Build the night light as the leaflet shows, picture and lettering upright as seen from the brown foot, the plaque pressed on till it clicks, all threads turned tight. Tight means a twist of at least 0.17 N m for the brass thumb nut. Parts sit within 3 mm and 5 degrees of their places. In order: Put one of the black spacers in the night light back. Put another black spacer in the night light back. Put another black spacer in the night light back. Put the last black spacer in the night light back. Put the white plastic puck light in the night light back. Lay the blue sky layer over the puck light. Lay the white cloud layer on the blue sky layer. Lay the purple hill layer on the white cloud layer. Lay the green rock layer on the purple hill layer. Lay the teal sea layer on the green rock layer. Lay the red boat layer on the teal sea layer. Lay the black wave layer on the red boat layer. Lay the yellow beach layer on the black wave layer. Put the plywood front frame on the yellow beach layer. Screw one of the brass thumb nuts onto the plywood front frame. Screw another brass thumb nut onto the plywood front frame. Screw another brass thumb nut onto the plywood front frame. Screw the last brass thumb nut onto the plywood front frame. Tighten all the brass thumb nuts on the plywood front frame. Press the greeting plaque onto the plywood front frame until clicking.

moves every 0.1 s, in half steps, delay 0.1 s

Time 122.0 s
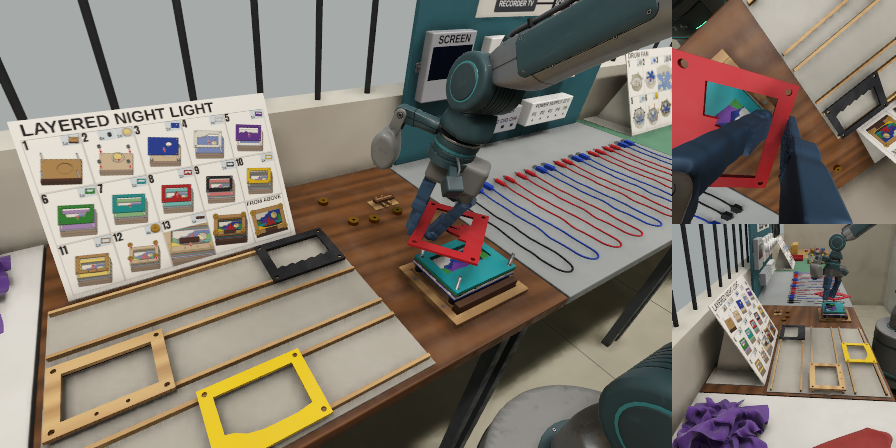C536 R541595382482598509415480549017e589484303

R568486550502578496500
R549500537503558497500
R529516521502534497500
R513538509501514498500
R505550503
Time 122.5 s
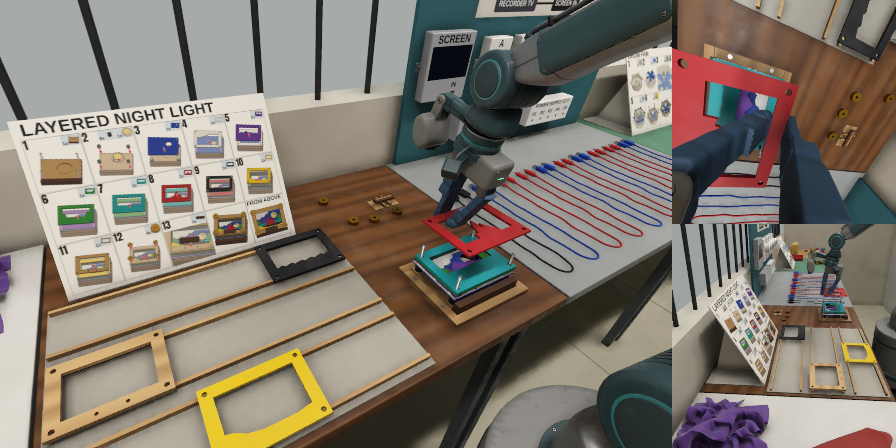C536 R554595392490598517452480585017e589484303

R502538501
R501516498
hold
R501498498
hold
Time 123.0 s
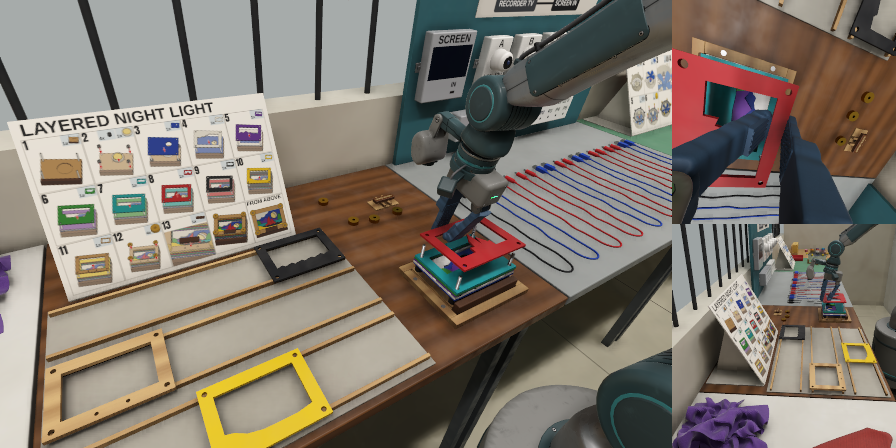C536 R554603392490598517452480585017e588485308

hold
hold
hold
R499498497
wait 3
R499508497503500499500
R499518497
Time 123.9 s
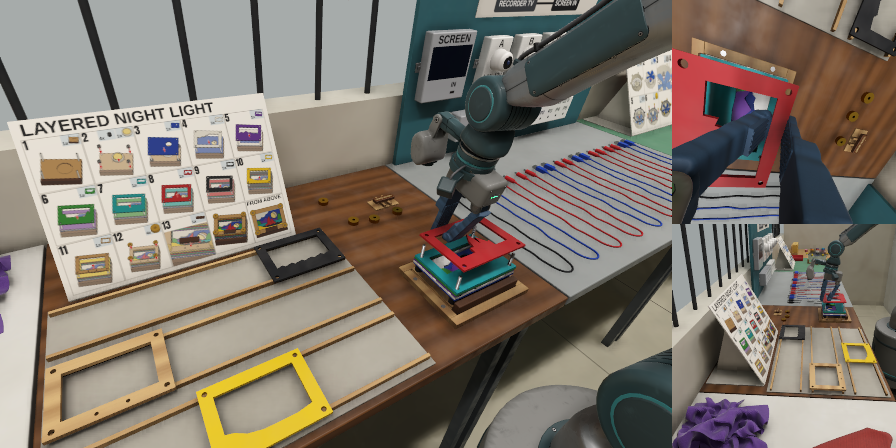C536 R554603392490598517452480585017e588485308

R499520497
R501518498
R501516498
R501514498
hold
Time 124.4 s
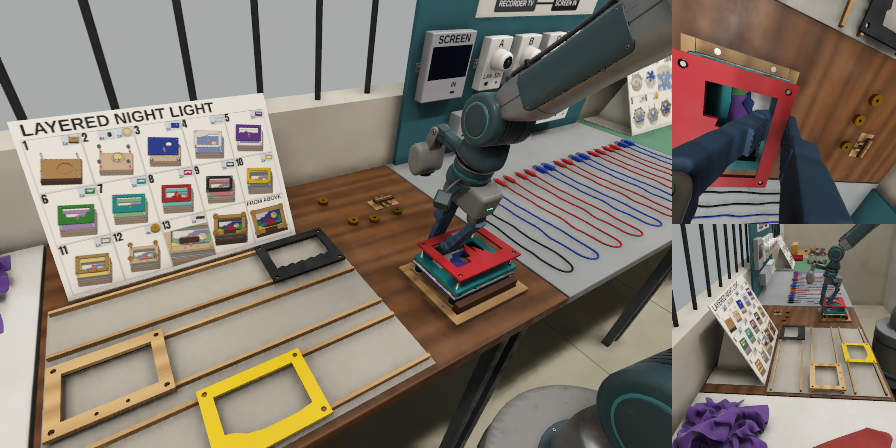C536 R554608392491598518452480585017e586485311

hold
R501498498
hold
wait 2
R501510498
R501520498
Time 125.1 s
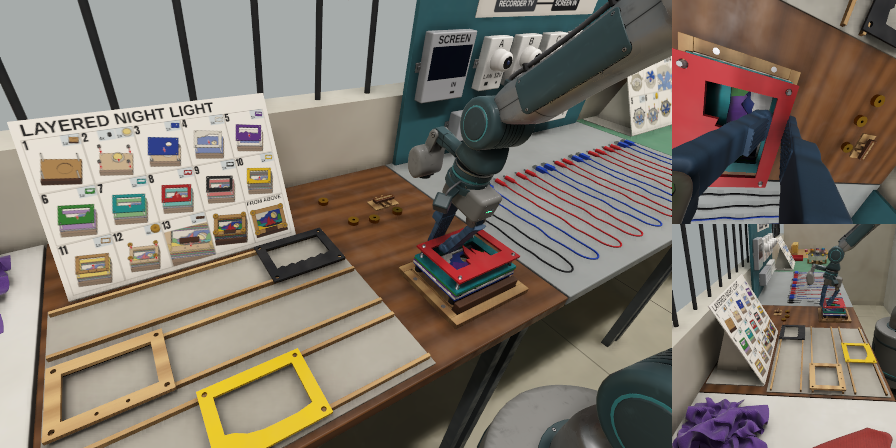C536 R554609392491598518452480585017e586486312

R501522498
R501514498
R501506498
hold
hold
